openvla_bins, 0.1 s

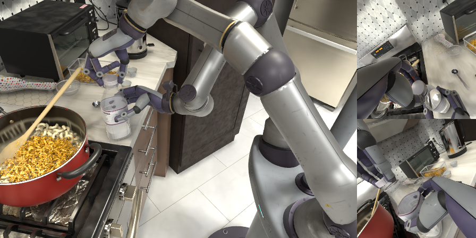R -186 -29 782, -89 46 -8, -38 -61 70, 62, tips 17 9 137, 26 87 138, 5 87 138, -15 87 134. L -186 -109 706, -7 76 65, 99 -4 15, 33, tips 16 -26 137, 25 -76 138, 5 -74 137, -11 -28 71. Camera 579, 6 -77 -64

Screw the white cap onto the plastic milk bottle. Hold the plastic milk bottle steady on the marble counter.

128 128 128 128 128 128 112 128 128 128 128 128 128 128 128 128 128 128 128 128 128 128 128 128 128 44 128 128 128 128 128 128 128 128 128 128 128 128
